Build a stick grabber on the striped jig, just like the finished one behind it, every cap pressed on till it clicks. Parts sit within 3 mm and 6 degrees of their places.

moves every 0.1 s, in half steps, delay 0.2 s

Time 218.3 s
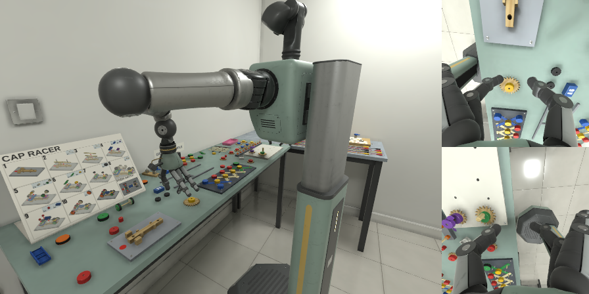C516 R592589582500600500583500445051t500465645i523600631m500533647r477602629e660502563 L452592427503600499417503555041t500530645i523397629m500471646r477399631e453503359

L489498480
L489498476
Re499500504 L489498474e516496482
L489498476
L489500476
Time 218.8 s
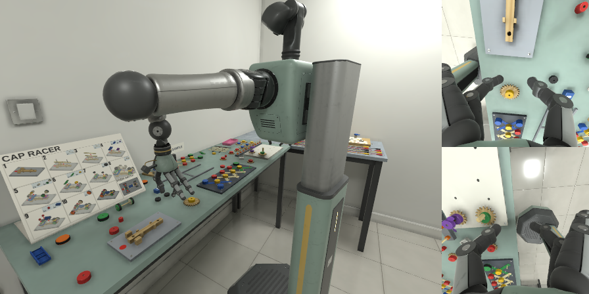C516 R592589583500600500583500445051t500465645i523600631m500533647r477602629e660502564 L449592422503600498417504556041t500530645i523397629m500471646r477399631e457504354

L488500477
L491500476
L480498456e527492473
Re497498501 L457498416e553472456
Re497502501 L440500383e565450451
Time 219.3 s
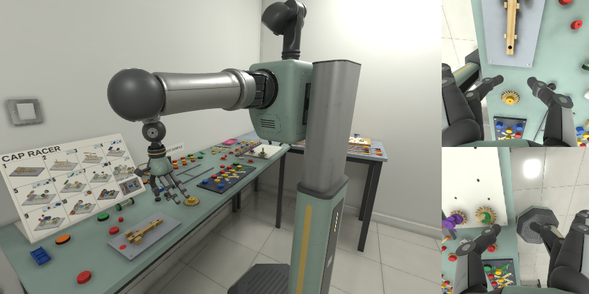C516 R592589583500600499583500445051t500465645i523600631m500533647r477602629e660502564 L445592414503600498417504556041t500530645i523397629m500471646r477399631e463503348

L435498371e558436461
L433496371499500502500e542432479
L433498372e528448490
L435500377e519472493
L440504383e507492498
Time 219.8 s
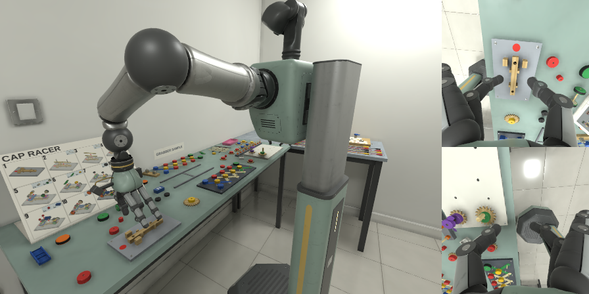C516 R592589583500600500583500445051t500465645i523600631m500533647r477602629e660502564 L427592381504600499417504556041t500530645i523397629m500471646r477399631e476488340

L450518397e495502503
L458536414
L470546436
L483546461
L491536481
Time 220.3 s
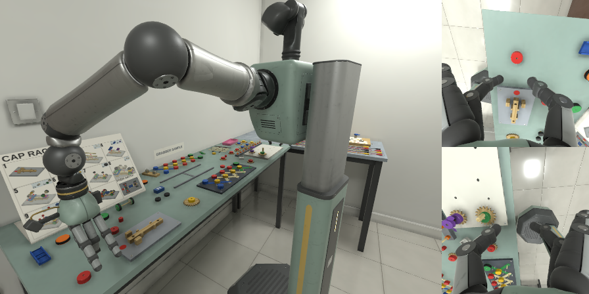C516 R592589583500600500583500445051t500465645i523600631m500533647r477602629e660503564 L413599356504600499417504556041t500530645i523397629m500471646r477399631e473489342

L498520493
L503508497499500502500
hold
hold
hold
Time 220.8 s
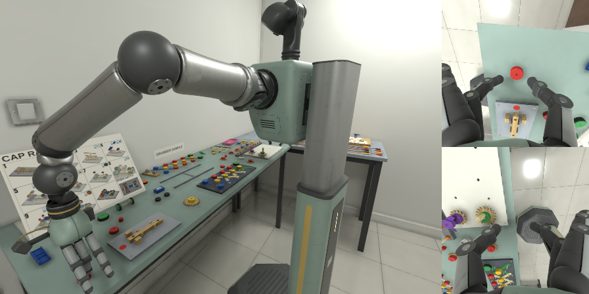C516 R592589583500600500583500445051t500465645i523600631m500533647r477602629e660503564 L412605353503600499417503556041t500530645i523397629m500471646r477399631e471491343

hold
hold
L502498501
hold
L504498501
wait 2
L502508501
L502520501
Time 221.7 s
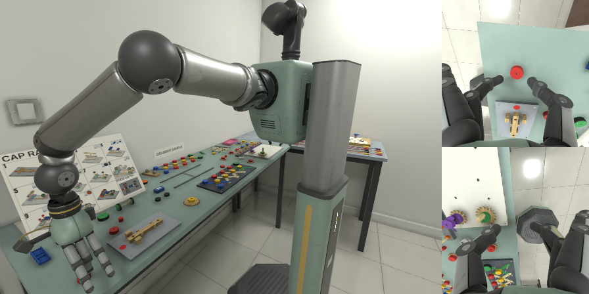C516 R592589583500600500583500445051t500465645i523600631m500533647r477602629e660503564 L412605353503600498417503556041t500530645i523397629m500471646r477399631e471491343

L502530501
L501532503
L502524501
L502512501
hold
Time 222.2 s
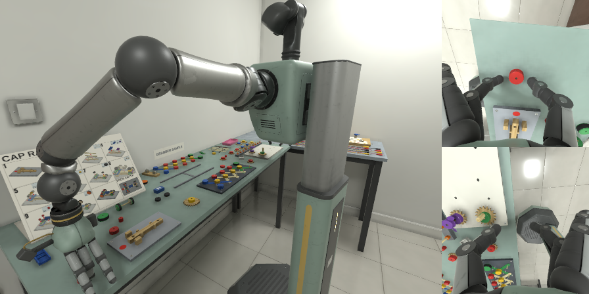C516 R592589583500600500583500445051t500465645i523600631m500533647r477602629e660503564 L412612354503600498417504556041t500530645i523397629m500471646r477399631e468493344

L503500499
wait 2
Lt500497500m500503500r500498498
L503498499t500494500m500506500
Lt500491500m500509500
Lt500496500i500501501m500506499r500499499
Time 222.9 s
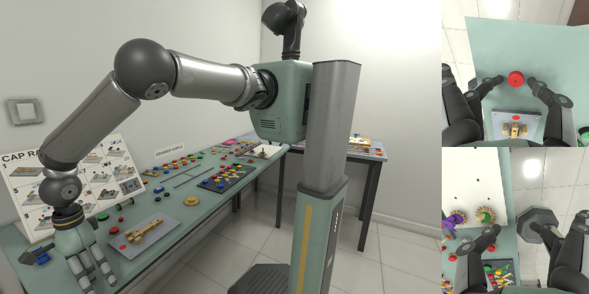C516 R592589583500600500583500445051t500465645i523600631m500533647r477602629e660503564 L412612354503600499417503556039t500529644i523397629m500473646r477399631e468493344

Lt500484495i500504503m500525491r500501500
Lt500471487i500506505m500542476r500503503
Lt500462478i500506505m500550463r500505504
Li500506505m500548464r500505504
Lt500463479i500506505m500549464r500506504
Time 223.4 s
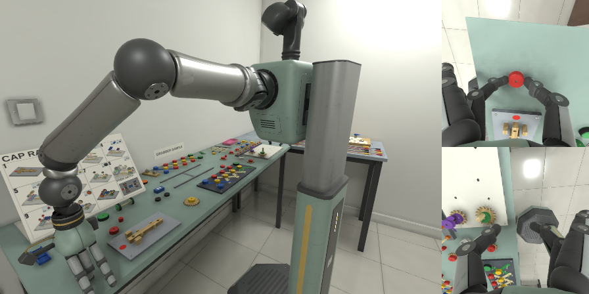C516 R592589583500600500583500445051t500465645i523600631m500533647r477602629e660503564 L412612354503600498417503556023t500522644i523402633m500482645r477403634e468493344

Li500507505r500505504
Li500506504r500504503
Lr500505503
Li500504502r500502501
Li500504502
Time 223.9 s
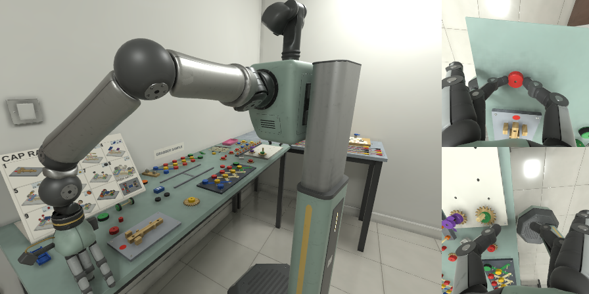C516 R592589583500600500583500445051t500465645i523600631m500533647r477602629e660503564 L412612354503600498417503556022t500521643i523411640m500481645r477410639e468493344

L503492499i500504502r500503501
L503480499i500505503r500504502
L504458508i500505502r500505503
L509434519i500504502r500505503e526482485
L522426544e531482482
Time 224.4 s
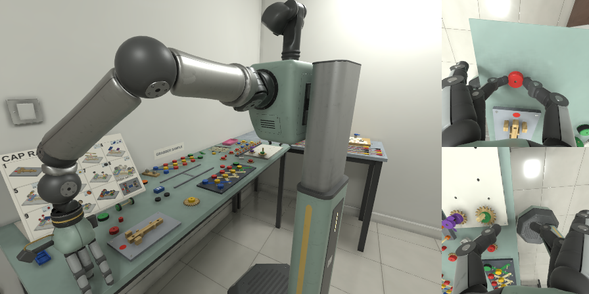C516 R592589583500600500583500445051t500465645i523600631m500533647r477602629e660503564 L412608354503600499417503556022t500521643i523418644m500481645r477416642e470491343

L538432579i500503501r500502501e525486487
L551448606e515494492
L558468623e500502500
L563484626e485510508
L570494626e472518515
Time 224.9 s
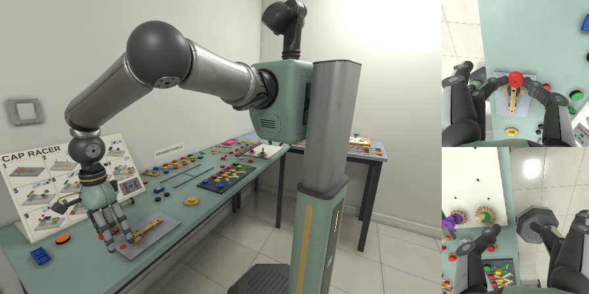C516 R592589583500600500583500445051t500465645i523600631m500533647r477602629e660502564 L423592377502600498417503556022t500521643i523423645m500481645r477419644e476488340

L572498625e459524525
L573500621e448530532
L576500620e438538546
L580500619e429546560
L567500596
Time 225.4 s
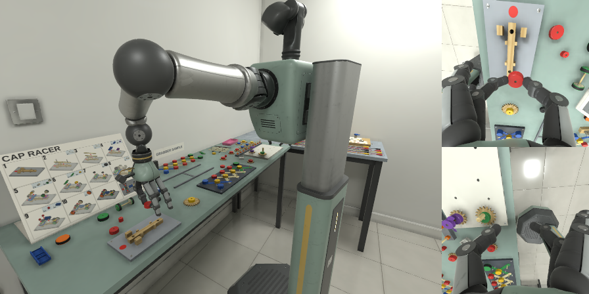C516 R592589583500600500583500445051t500465645i523600631m500533647r477602629e660502564 L442592411502600498417503556022t500521643i523423645m500481645r477419644e464495347

L541500557
L521500525
L518500516
L516498515
L515498519
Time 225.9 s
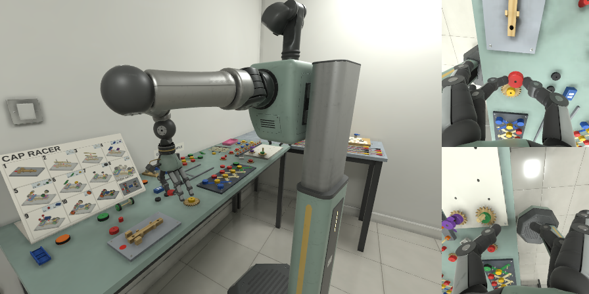C516 R592589583500600500583500445051t500465645i523600631m500533647r477602629e660503563 L453592426502600498417503556022t500521643i523423645m500481645r477419644e454502357

L516500522
L516500522501500498500
Re500500500 L516500517e483500522
L516498517
L517498520
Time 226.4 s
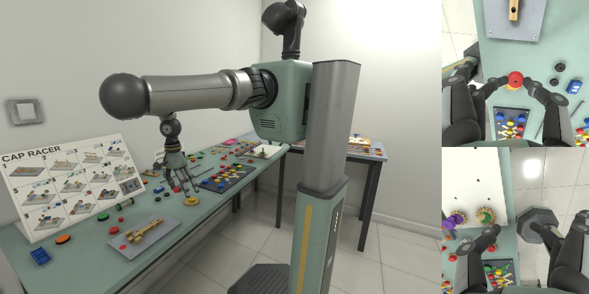C516 R592589583500600499583500445051t500465645i523600631m500533647r477602629e660503563 L457592432503600498417504556022t500521643i523423645m500481645r477419644e449505363

L525500529
L554500563e447498590
L580498594e429488650
L587498604e437502677
L593500604e457504688
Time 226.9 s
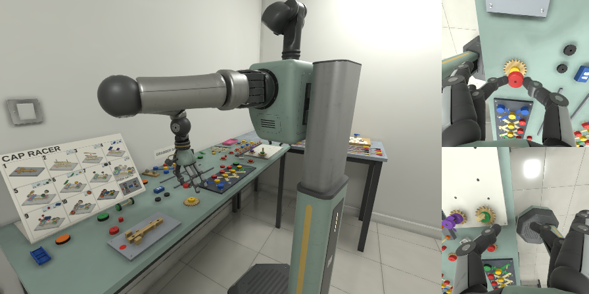C516 R592589582500600500583500445051t500465645i523600631m500533647r477602629e660502564 L469592446503600498417503556022t500521643i523423645m500481645r477419644e438504383

L599498600e478478698
L600496596e506448705
L598498591e533428697
L593504585e554434676
L579518570501498498500e553478632
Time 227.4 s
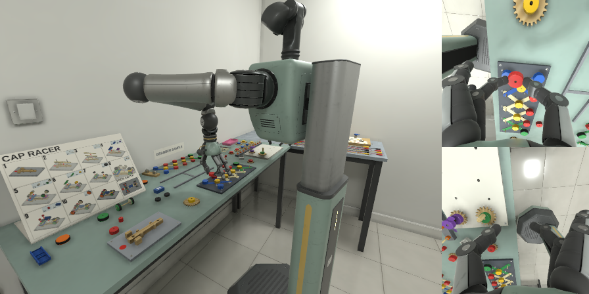C516 R592589583500600499583500445051t500465645i523600631m500533647r477602629e660502563 L497592476502600498417503556022t500521643i523423645m500481645r477419644e436495437

L563534553
L542540534
L524540518
L512530508
L506516502
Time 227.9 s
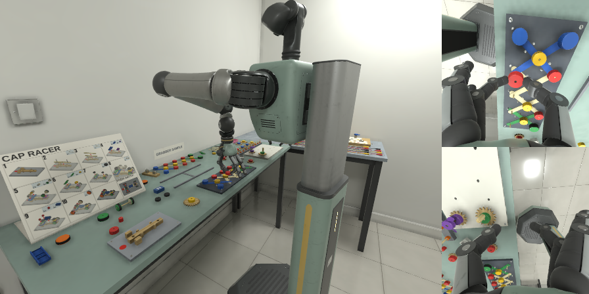C516 R592589583500600499583500445051t500465645i523600631m500533647r477602629e660503563 L510600487503600498417504555022t500521643i523423645m500481645r477419644e446497462

hold
hold
hold
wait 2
L499500496
L497500495
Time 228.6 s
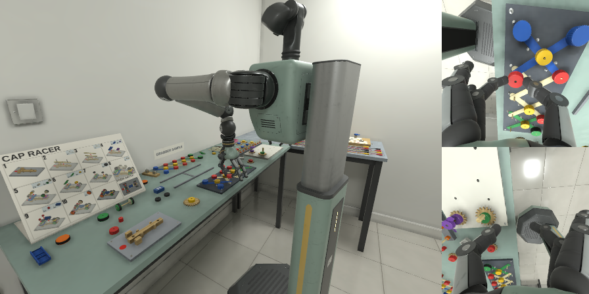C516 R592589583500600499583500445051t500465645i523600631m500533647r477602629e660503563 L510603487503600498417504555022t500521643i523423645m500481645r477419644e447499463

hold
hold
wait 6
L499502497
L498508499
L498510499
